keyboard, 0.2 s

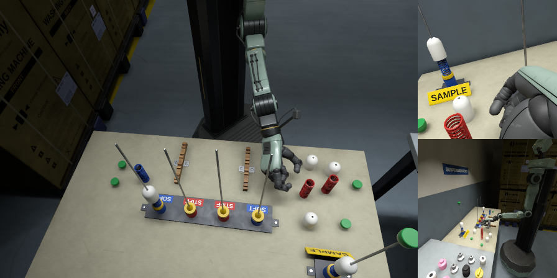R 215 809 367, 61 68 -40, -55 0 -84, 26, tips 22 25 129, 22 88 131, 8 53 89, -13 48 80. Base. Camera 888, -7 83 56, 100 8 0

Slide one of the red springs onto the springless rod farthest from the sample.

> d8 f2 s2
